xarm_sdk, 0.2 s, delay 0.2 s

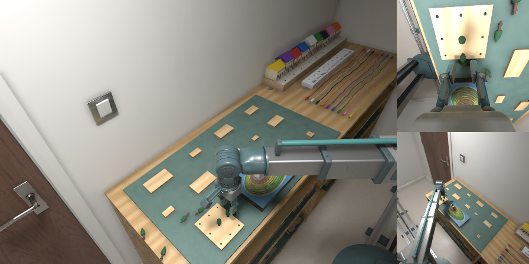R 558 482 916, 0 -1 -100, 100 0 0, 32. Base. Camera 247 843 1696, 56 -47 -68, -69 -72 -7
arm.set_servo_cartesian([557.6, 481.8, 915.8, -179.8, 0.5, 89.8])
arm.set_gripper_position(279)
base.move(0.0, 0.0, 0.0)

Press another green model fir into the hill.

arm.set_servo_cartesian([557.1, 482.4, 906.1, -179.8, 0.0, 89.9])
arm.set_gripper_position(253)
